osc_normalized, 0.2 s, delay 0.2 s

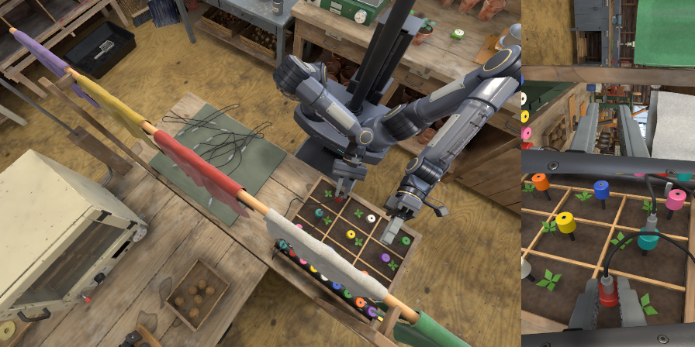R 417 160 135, 72 26 -65, 34 -94 0, 19. L 540 311 328, 99 4 -12, 13 -8 99, 20. Base. Camera 787 117 1018, -27 -26 -92, -59 80 -5

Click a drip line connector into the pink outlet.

[-0.028, -0.009, 0.019, -0.005, -0.003, 0.015, 0.54, 0.000, 0.000, 0.000, 0.000, 0.000, 0.000, 0.64, 0.000, 0.000, 0.000]
